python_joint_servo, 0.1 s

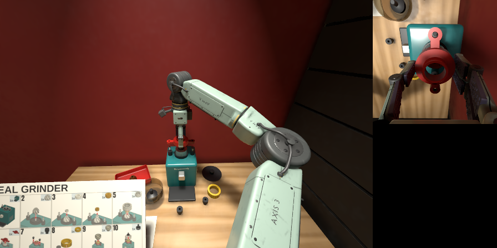R joints 22 109 -73 86 -72 108 -42, 701 215 238, 0 0 -100, 93 36 0, 64. Torso joints 600. Base. Camera 242 30 578, 83 29 -47, 33 -94 0
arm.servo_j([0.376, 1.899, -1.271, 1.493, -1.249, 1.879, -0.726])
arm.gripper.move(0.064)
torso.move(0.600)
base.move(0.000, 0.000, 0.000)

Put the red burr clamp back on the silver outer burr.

arm.servo_j([0.379, 1.891, -1.277, 1.504, -1.254, 1.871, -0.721])
arm.gripper.move(0.057)
